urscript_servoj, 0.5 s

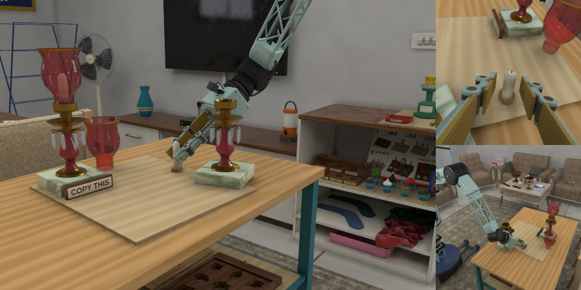R joints 3 69 79 82 46 42, 1043 188 67, 32 70 -64, 91 -41 0, 47. Torso joints 229. Base. Camera 247 1016 390, 60 -76 -26, -79 -62 0
servoj([0.0526, 1.2124, 1.3802, 1.4331, 0.8025, 0.7411])
rq_move(187)
set_torso([0.229])
set_base([0.000, 0.000, 0.0000])

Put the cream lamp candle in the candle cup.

servoj([0.0529, 1.2123, 1.3811, 1.4356, 0.8016, 0.7390])
rq_move(235)
set_base([0.000, 0.000, 0.0002])
